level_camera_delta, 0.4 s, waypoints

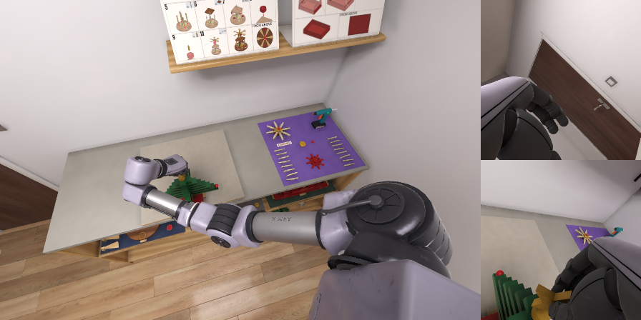R -257 693 377, -1 100 0, 56 0 83, 4, tips 15 39 122, 21 57 123, 5 58 124, -12 43 56, -28 40 51. L -422 549 -167, -64 72 27, 57 68 -47, 42, tips 15 -18 124, 23 -76 125, 5 -75 125, -13 -76 122, -34 -76 109. Base. Head -60 58. Camera 994, 0 84 54, 100 0 0

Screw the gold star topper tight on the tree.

R501499500500506499503t500498500i500501500m500502500r500499501l500499501 L500500500500500500499t500500500i500500500m500501500r500500500l500500500 B500500500
